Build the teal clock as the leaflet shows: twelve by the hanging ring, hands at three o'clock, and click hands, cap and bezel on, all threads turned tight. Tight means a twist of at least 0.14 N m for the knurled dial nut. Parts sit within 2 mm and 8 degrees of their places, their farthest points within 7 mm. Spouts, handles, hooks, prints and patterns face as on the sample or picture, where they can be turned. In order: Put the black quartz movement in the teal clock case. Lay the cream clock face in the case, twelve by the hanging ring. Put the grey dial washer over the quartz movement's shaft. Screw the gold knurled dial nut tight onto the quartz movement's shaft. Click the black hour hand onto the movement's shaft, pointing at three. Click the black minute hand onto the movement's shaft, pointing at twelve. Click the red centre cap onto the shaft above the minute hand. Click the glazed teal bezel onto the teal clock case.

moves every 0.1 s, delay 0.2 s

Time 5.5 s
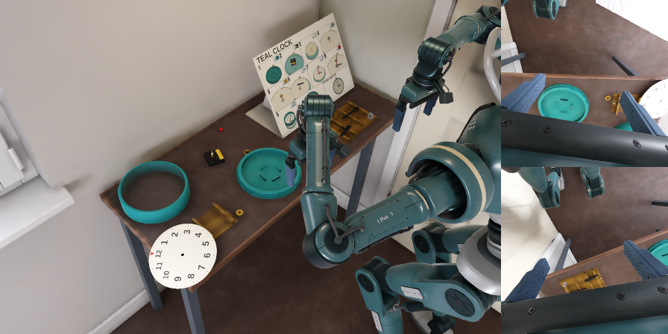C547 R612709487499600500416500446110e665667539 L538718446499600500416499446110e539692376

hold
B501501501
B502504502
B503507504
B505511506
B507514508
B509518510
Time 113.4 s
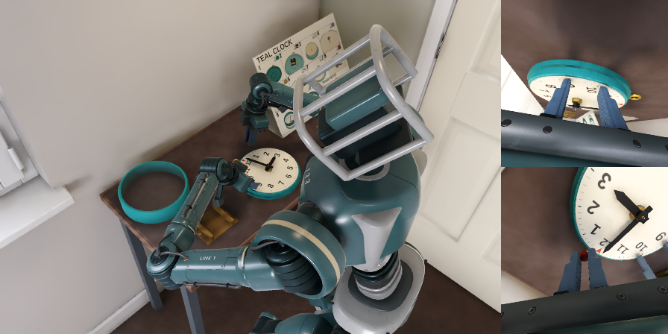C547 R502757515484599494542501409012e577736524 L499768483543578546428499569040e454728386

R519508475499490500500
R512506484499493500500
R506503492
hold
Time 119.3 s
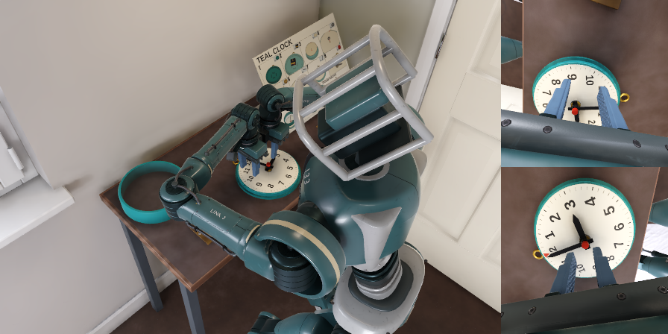C547 R515752499500600500582500442026e577723531 L499753483502600502427500568040e461703416

hold
hold
R499500498 B500501499
B501506495
B503514490
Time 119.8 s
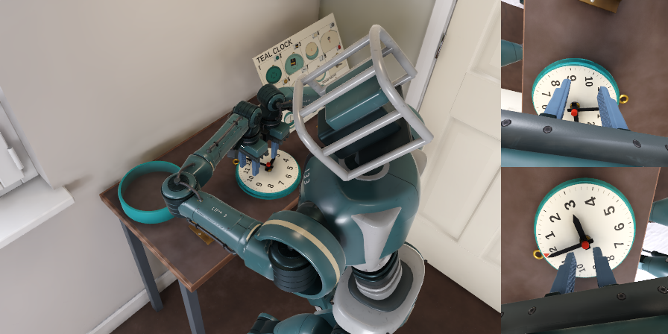C547 R515752499499600499581500442026e578723531 L498753483500600501427500568040e462702417

B504521486
B505526482
B506530479
B507532477
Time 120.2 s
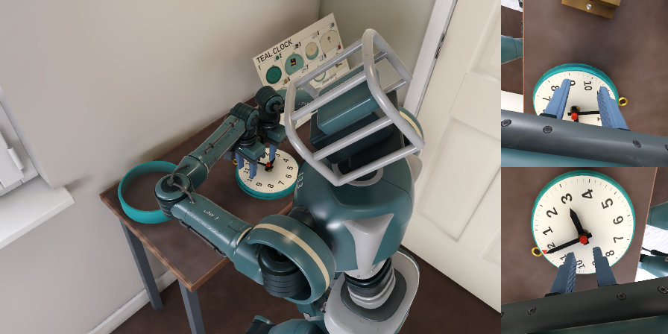C547 R513752496499600499579500439026e578723527 L496753480500600501429500571040e458702416

B507533477
B506532477
B506530479
B505526482
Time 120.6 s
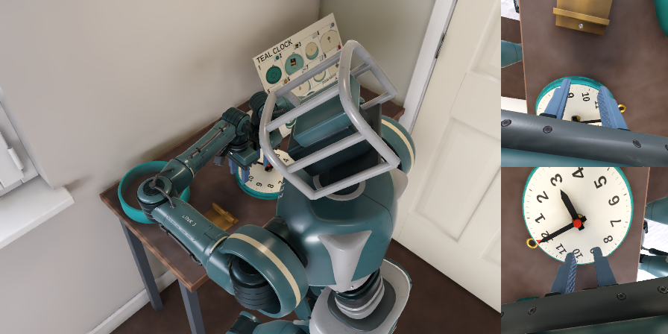C547 R508752490499600499575500434026e575723517 L490753475500600501434500575040e449702414

B504520485
B503514489
B502507495
hold
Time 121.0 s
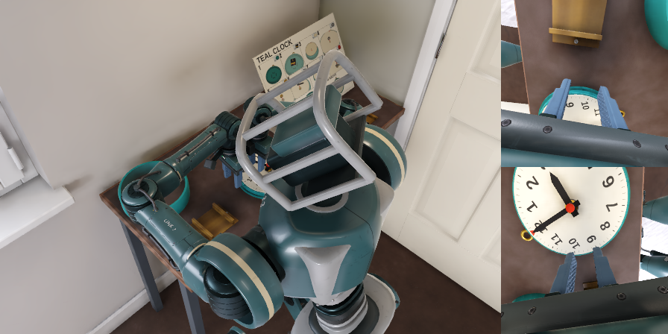C547 R505752485499600500571500430026e573723508 L486753472501600501438500579040e441702413

hold
hold
hold
R498500498501499499540 L501500500499501501540
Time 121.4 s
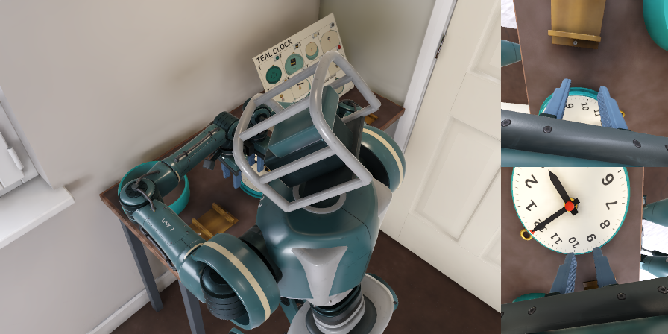C547 R505752485499600499571500430026e572723507 L486753472500600501439500579040e439702413

R494500499501499499540 L495500500499501501540
R488500500501500499540e487495502 L487500498500500500540
R481500501501500499540e482489504 L475500496500500500540
R476499502501501499540e478486504 L464499494499500501540
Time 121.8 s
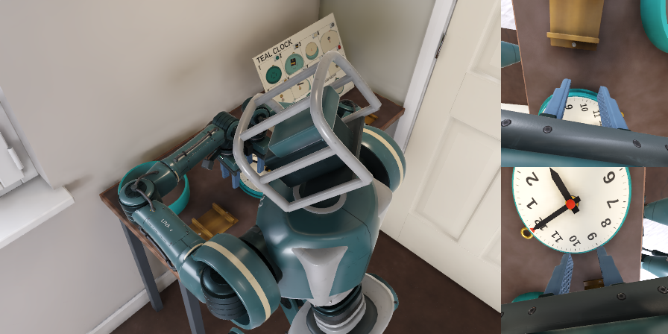C547 R503752485499600499571500430041e571723507 L484753471500600500439500579040e439702412

R470499503500501499540e473484503 L455498493499500501540
R465498504500502500540e471482502 L451498493500499500540
R461498505500502500538e467486498 L449498492500499500540
R460498505500502500500 L448498492500499500540
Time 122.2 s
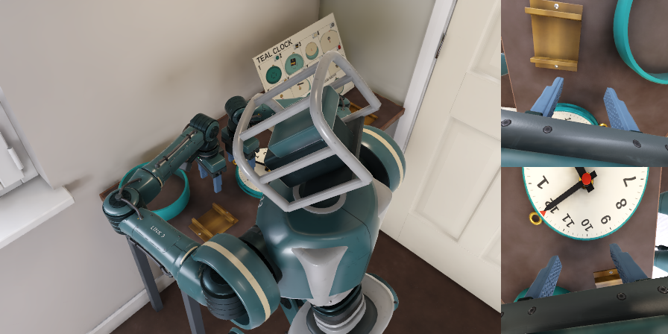C547 R491752486500600500570499429077e562718508 L467752469500600500439500579065e432701405

R460499505501502500500 L448498492
R460499505501502500500 L449499492
R460500505 L449499492
R460502505500502501500 L449501492500499501500
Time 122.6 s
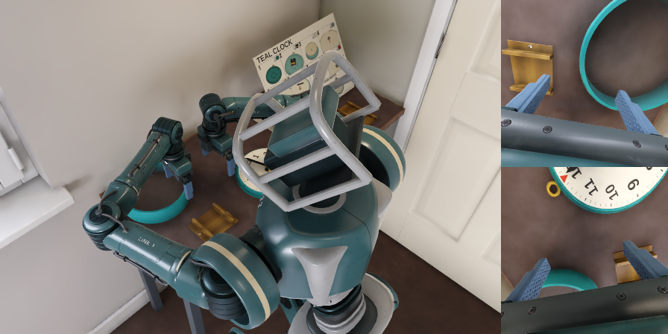C547 R474751489501600500568499427110e546713506 L445751465500600500438500578101e424700395

R461505505501502501500 L449504492
R464507505501502501500 L451506492
R470508504 L456507493500499500500
R477507503500501500500 L463508495e498498495
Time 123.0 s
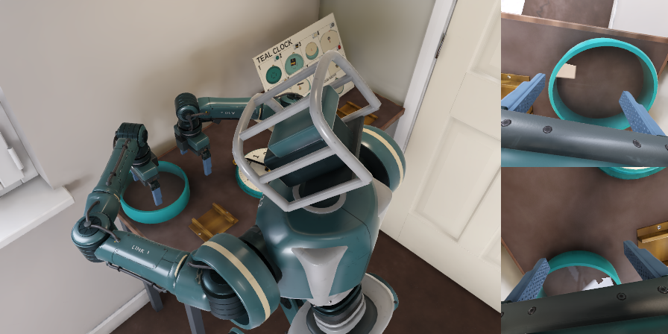C547 R457752491501600500566499425110e531711500 L422752461500600499437500578110e420700387

R483505502 L473507496
R489504502 L482504497
R495502501 L492502499
hold
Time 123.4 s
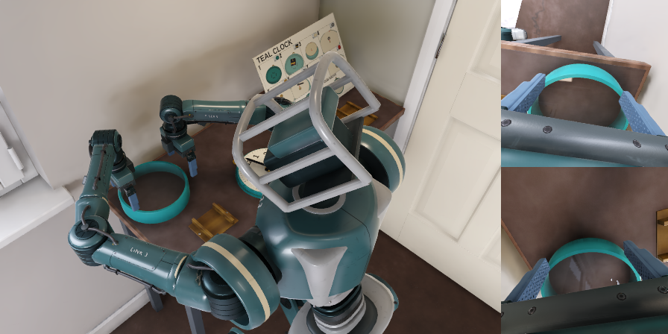C547 R447755492502600500565499424110e522709493 L408755459500600499437501577110e419700385

hold
hold
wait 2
R498506502500501501500 L497505500
R497512504500502502500 L495512501
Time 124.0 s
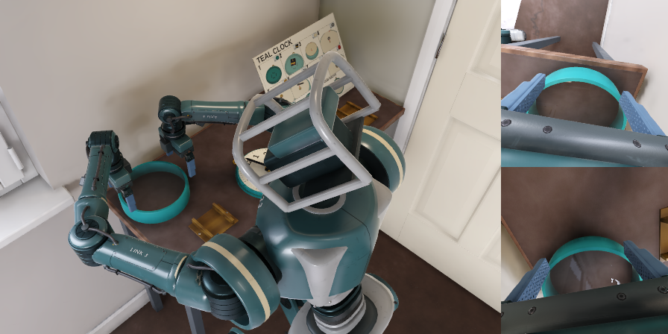C547 R447755492501600500565499424110e521709492 L407756459500600499437500577110e419700385

R498517503 L497517501
R500519502 L499519500
R500520500 L500520499
R500520500 L500520500
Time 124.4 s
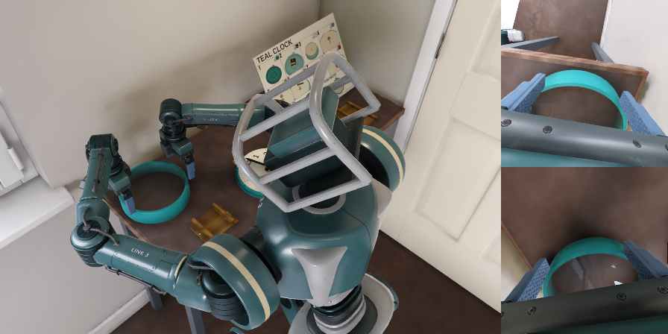C547 R446760493500600500564501423110e521711492 L405760459500600499437501577110e419703386

R500517500 L500518500
R500514499 L500514501
R498508498 L502509501
R497504498 L503504502
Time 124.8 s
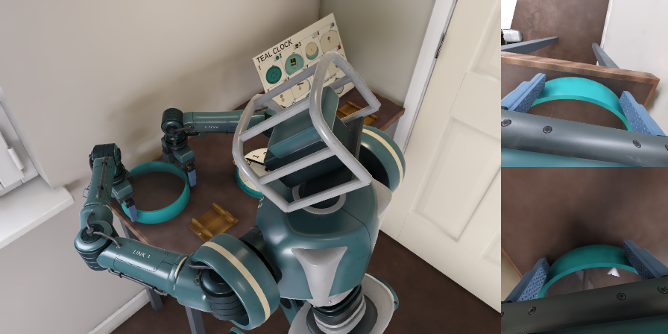C547 R446768493500600500564500423110e521715491 L405768459500600499437501577110e420707386

R496501497 L504500503
R496500496 L505500504
hold
R496500496 L506500504
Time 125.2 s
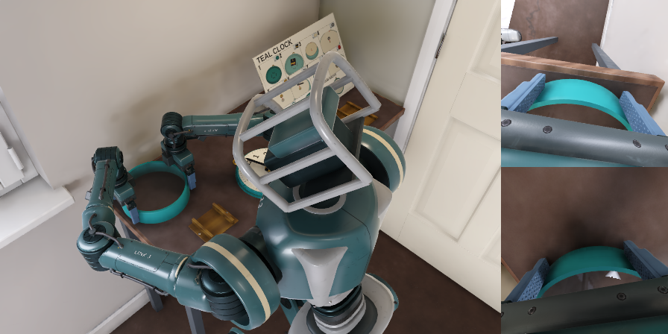C547 R445770493500600500564500423110e520716490 L406771459499600499436500577110e421708387

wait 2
R495493496 L506493504
R495485496 L506485504
R496477496 L506477504
R497474496 L507474504
R499474497 L509474505
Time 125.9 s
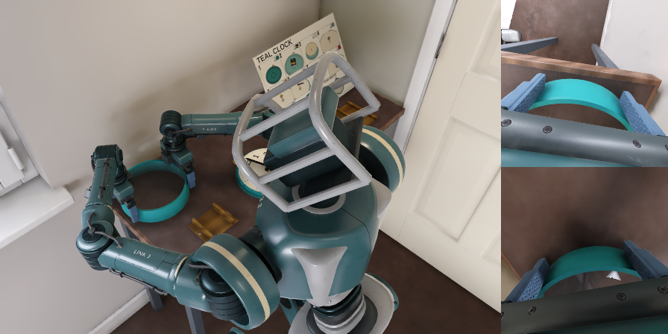C547 R445768493501600501564500423110e520714490 L405768459499600499436500577110e420707387

R503475498 L513475506e500487502
R515482501 L525482508e501490505
R526489504 L536489511e502494506
R536496506 L546496513
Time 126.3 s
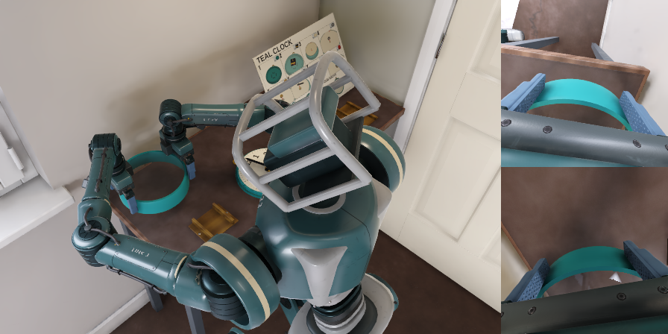C547 R447758493500600501564500423110e521710493 L407758460499600499436500577110e420702387

R540497507 L550497514
R542498508 L552498514
R542498508 L552498514
R542499508499501500500 L552499514
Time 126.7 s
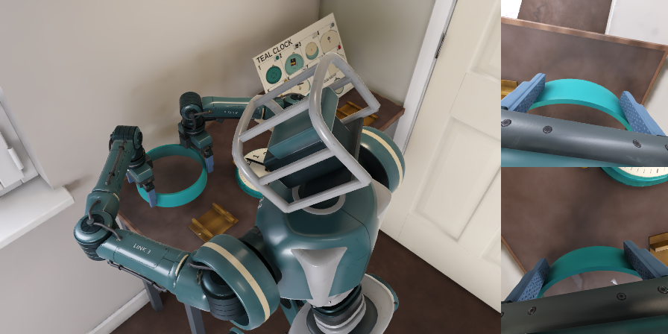C547 R462756497500600501564501423110e536712502 L423756464499600499436500577110e421701390

R542498508 L552498514
R542498508 L552498514
R542499508 L552499514e517498524
R542499508 L552499514
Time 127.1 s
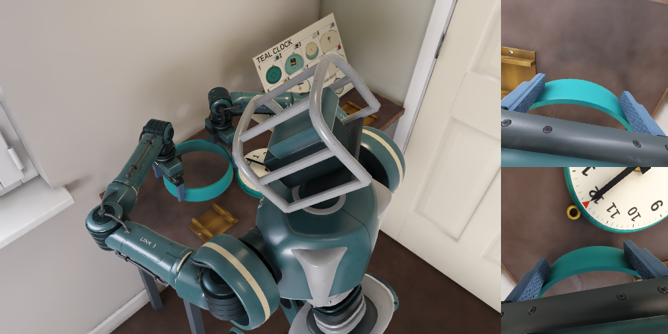C547 R482755502500600501564501423110e556714509 L442756469499600499436500577110e425702397

R542499509 L552499514
R542501509 L552501514
R541502508 L551502513
R541503508 L551503513501501499500
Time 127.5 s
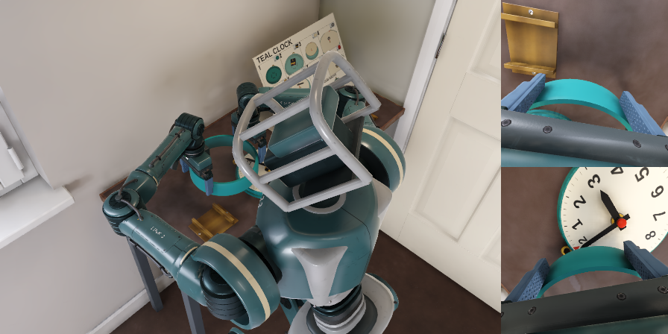C547 R502756507500600501564501423110e576712510 L462756474499600499436500577110e433702406

R541505508 L551504513
R537506508 L547505512
R532505506 L542505511
R523504504499501500500 L533504508
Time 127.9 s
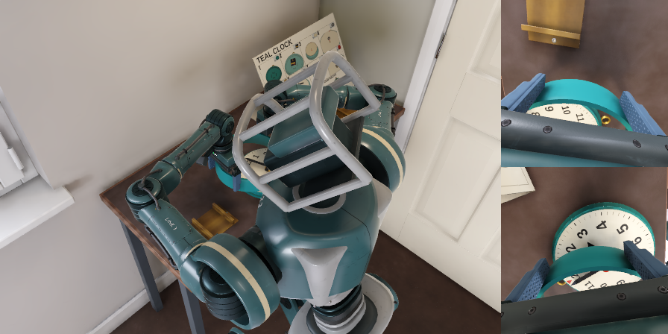C547 R521758512500600501564501423110e596709507 L482758479499600498436500577110e444704416

R513502501 L523502506
R504501499 L514500504
R499500498
hold
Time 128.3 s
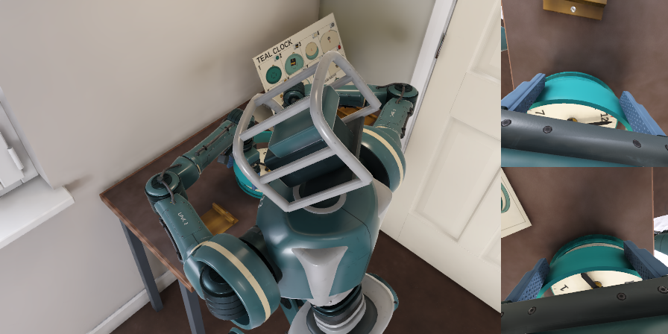C547 R533760515500600501564501423110e607705503 L494760482499600498436501576110e452706421

L506499502
hold
R496504496 L506504501
R497509496499501500500 L506509501501501499500
R496512496 L506512501e502504500
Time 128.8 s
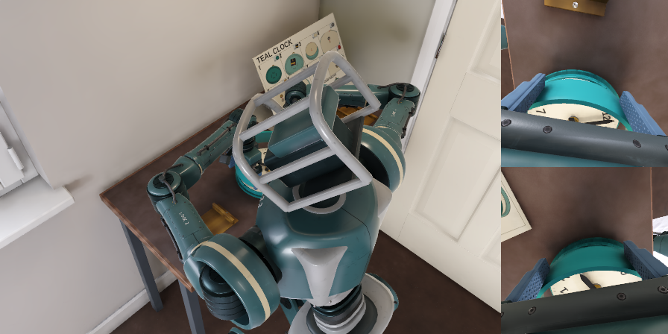C547 R534760515500600501564501423110e608704502 L494760482499600499436501576110e453706421

R496513497499501500500 L506512502501501499500e503503501
R496512497 L506511502
R496511496 L506510502
R493509494 L508508504
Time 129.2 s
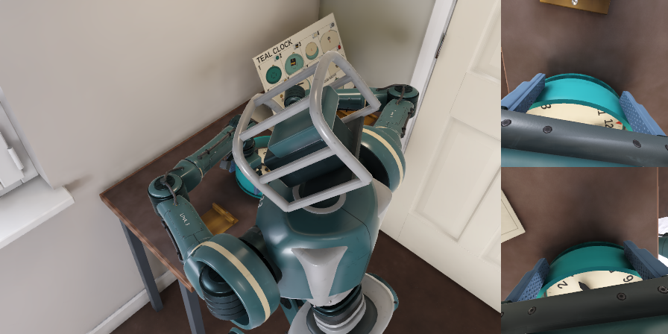C547 R534766515501600501564500423110e608706502 L494766482500600498436501577110e453708421

R490508492 L511507506
R490508491 L512507506
R490511491 L513510506
R490512491 L513511506
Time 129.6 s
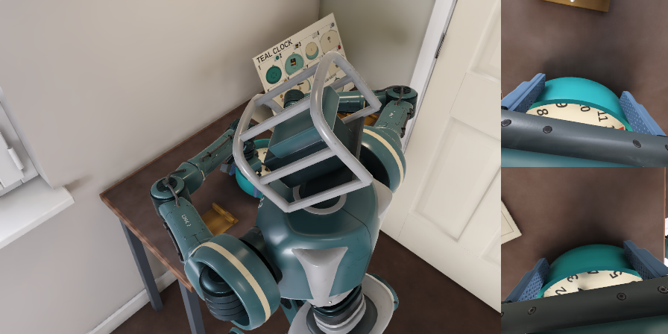C547 R534768515501600502564501423110e607707503 L494769482499600498436501577110e454710421

L513510506
R490508491 L513506506
R490503491 L512502505
R493498493 L510497503
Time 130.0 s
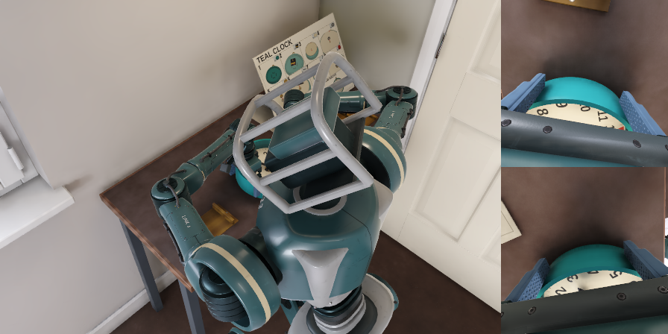C547 R534768515501600502564501423110e607707503 L494769482499600499436501577110e454710421

R495494495 L507493501
R496493496 L506492501
hold
hold
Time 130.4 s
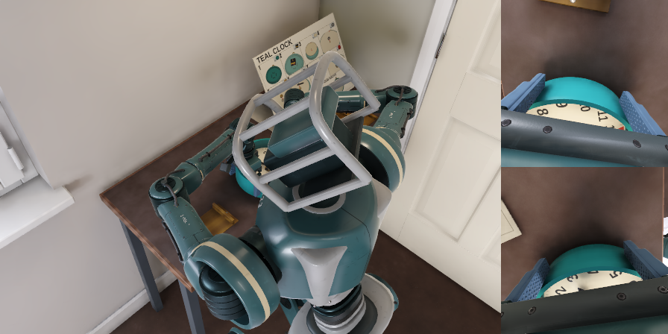C547 R534767515501600501564500423110e607707502 L494768482500600498436501577110e453710421

hold
R496502497 L506501501
R496505497 L505504501
R499503500 L503503499
R502499502 L500498497
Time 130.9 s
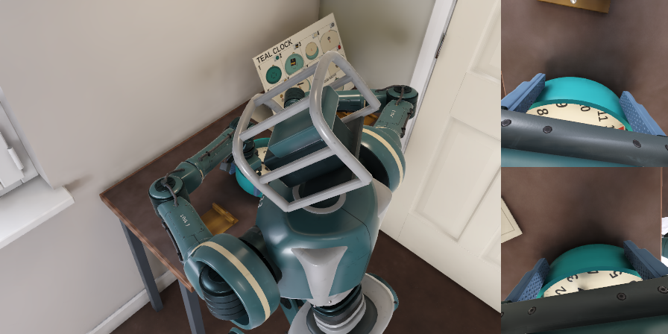C547 R534767515501600501564500423110e607706502 L494768482500600498436501577110e453710421

R505493504 L496492495
R506485505 L493485495
R506474506 L493475495
R507464505 L495465494e490479498
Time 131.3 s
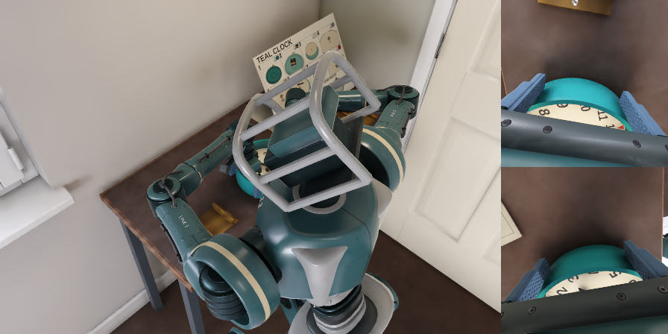C547 R535767516500600500564500423110e608706502 L494767481500600499436501577110e451710420

R511457501 L498457490
R516455496 L502455485
R519459493 L505459481
R520467492 L507467481
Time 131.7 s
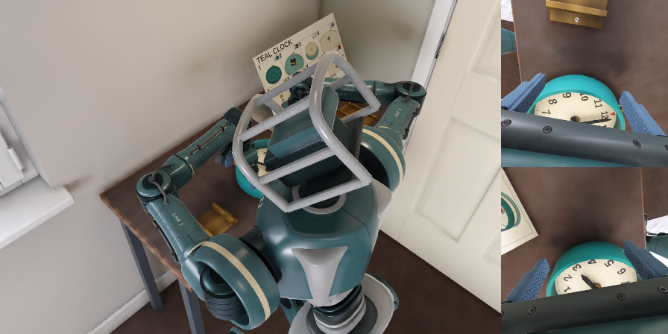C547 R539752517500600500564500423110e612701501 L492753478500600500436501577110e447702418

R516477493 L506477485
R510485495 L505485490
R505493498 L502493495
R501498500
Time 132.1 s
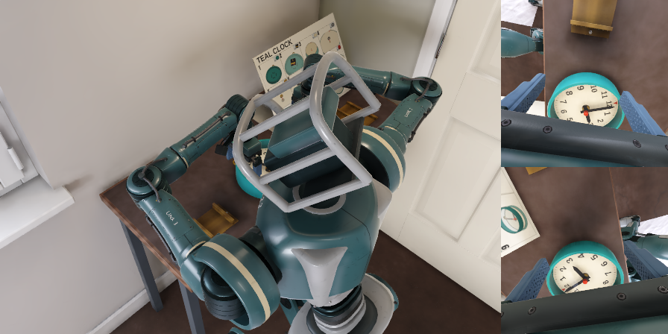C547 R547738514500600500564500423110e618695497 L495738470500600500436500577110e444696417

hold
hold
hold
hold
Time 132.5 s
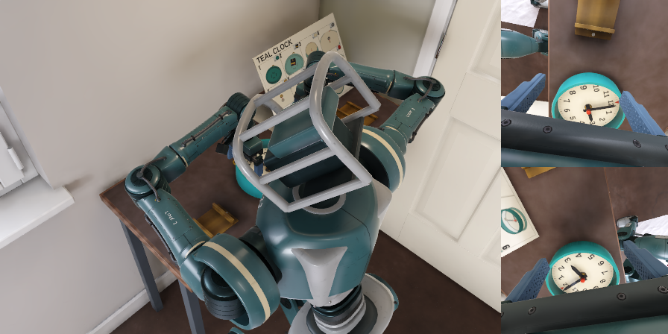C547 R548736513500600500564500423110e619695496 L495736469501600500436501577110e443695416

hold
hold
hold
hold
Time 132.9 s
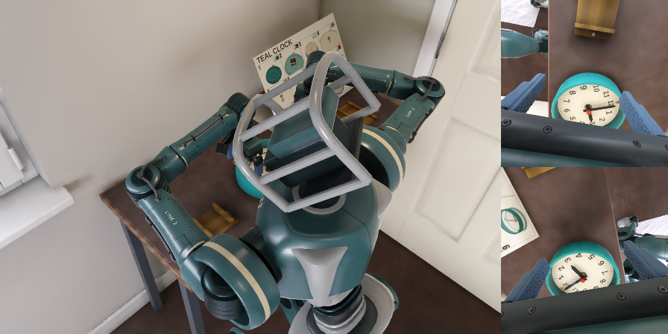C547 R548736513500600500564500423110e619695496 L495736469501600499436501577110e443695417

hold
hold
hold
hold
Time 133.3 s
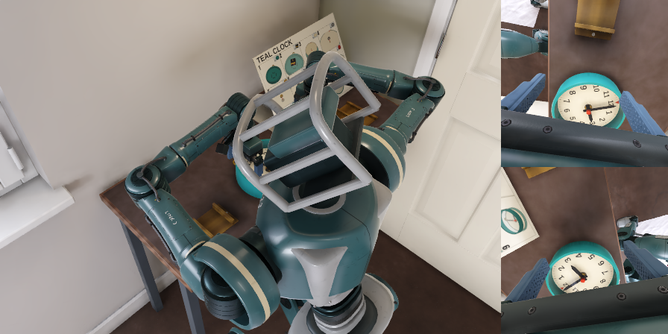C547 R548736513500600500564500423110e619695496 L495736469501600499436501577110e443695417

done
